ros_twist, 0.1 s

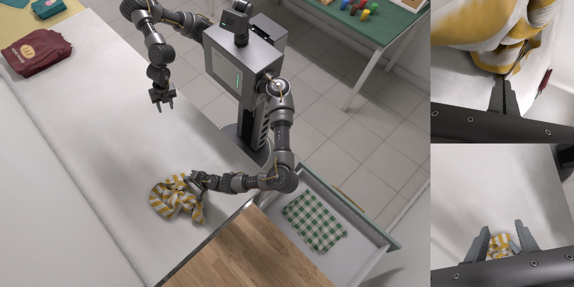R 454 -64 1121, 9 6 -99, -95 29 -7, 45. L 555 180 873, 34 -74 -58, 24 -52 82, 2. Base. Camera 757 710 2197, -29 -39 -88, -77 64 -3

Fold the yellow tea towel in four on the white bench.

right_twist: {linear: {x: -0.004, y: -0.024, z: 0.004}, angular: {x: 0.10, y: 0.01, z: 0.04}}
right_gripper: {position: 0.045}
left_twist: {linear: {x: 0.009, y: 0.008, z: 0.049}, angular: {x: 0.00, y: 0.00, z: 0.00}}
left_gripper: {position: 0.000}
cmd_vel: {linear: {x: 0.000, y: 0.000}, angular: {z: 0.00}}
